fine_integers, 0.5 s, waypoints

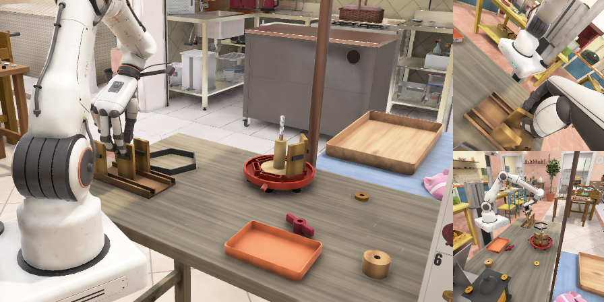R 343 351 110, 0 0 -100, -88 -48 0, 7, tips 21 50 177, 34 77 179, 9 78 178, -15 60 80, -31 60 72. Base. Camera -152 -791 589, 56 74 -37, 80 -59 2
34275,35072,10968,-27037,15969,-15,677,2088,4966,17688,3360,7700,17884,941,7846,17811,-1467,6029,7954,-3142,5957,7249,0,0,0

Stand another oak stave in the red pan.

37972,33262,25084,-28854,12334,-27,0,2331,6684,17133,3155,6773,17560,792,7103,17516,-1500,6071,7908,-3078,5950,7245,-12,-15,0
